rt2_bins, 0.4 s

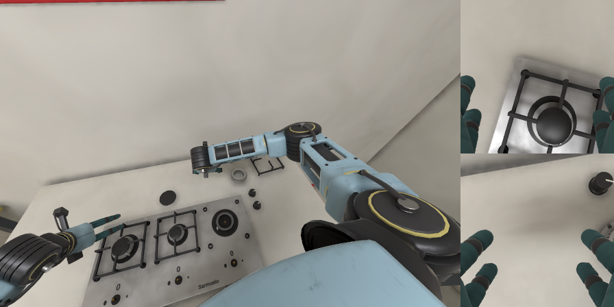R 545 -159 102, 44 -20 -87, -42 -91 0, 81, tips 19 -49 131, 19 49 131, -19 48 131, -19 -49 131. L 460 270 135, 50 0 -87, 0 -100 0, 112, tips 19 66 131, 19 -66 131, -19 -66 131, -19 66 131. Base. Camera 123 -38 670, 59 -33 -74, -48 -87 0

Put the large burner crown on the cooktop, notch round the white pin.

0 128 127 127 128 128 128 70 128 128 128 128 128 128 128 128 128 128 128 128 128 127 128 128 128 128 0 128 128 128 128 128 128 128 128 128 128 128 128 108 50 128
